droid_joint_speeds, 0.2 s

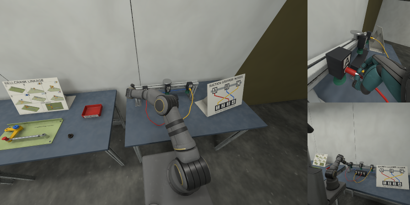R joints -7 62 33 65 98 -75 -19, 637 117 163, 54 0 -84, 0 -100 0, 0, tips 13 29 90, 16 46 91, 6 37 55. Torso joints 593. Base. Head -9 49. Camera 13 147 783, 66 -10 -75, -15 -99 0

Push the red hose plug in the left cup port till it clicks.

[0.01, -0.02, 0.00, 0.05, 0.00, 0.00, 0.02, 1.00, 0.000, 0.000, 0.000, 0.000, -0.006, -0.002, 0.000, 0.005, -0.008, 0.000, 0.000, 0.000, 0.00, 0.00, 0.00]
